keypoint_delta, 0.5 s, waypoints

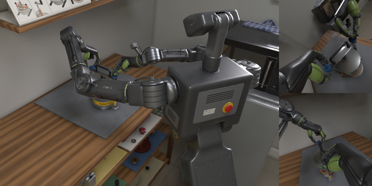R -89 699 1204, -67 70 -25, -35 -1 94, 0, tips 16 41 124, 24 50 125, 6 48 123, -10 42 61, -21 41 55. L -220 715 1293, 0 100 0, -77 0 -64, 31, tips 15 -23 124, 24 -70 125, 6 -70 125, -9 -40 65, -22 -40 58. Base. Camera 933, 3 56 83, 100 -5 0

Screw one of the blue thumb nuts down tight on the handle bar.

R499507500505502494501502503t500504499i499498499m500500501r500500500l500500500 L500499499538501487461501515t500497500i500502500m500502500r500500501l501501502 B500500500
